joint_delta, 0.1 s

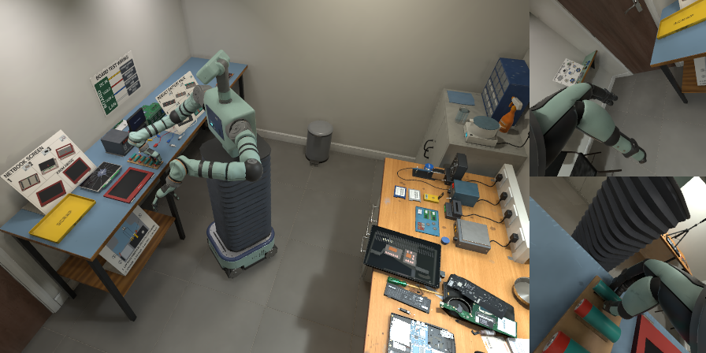R joints 24 41 -18 71 125 -131 -70, 376 -332 23, 0 0 -100, -62 79 0, 15, tips 13 24 104, 20 51 105, 5 52 105. L joints 64 90 -53 113 97 -76 66, 479 343 343, 0 0 -100, -100 0 0, 81, tips 13 10 103, 18 -89 104, 3 -89 105. Torso joints 374. Base. Camera 602 1376 1413, -37 -61 -70, -85 53 -2

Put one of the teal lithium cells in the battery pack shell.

R502512494517519497517485t500509498i499497499m500497499 B500500500
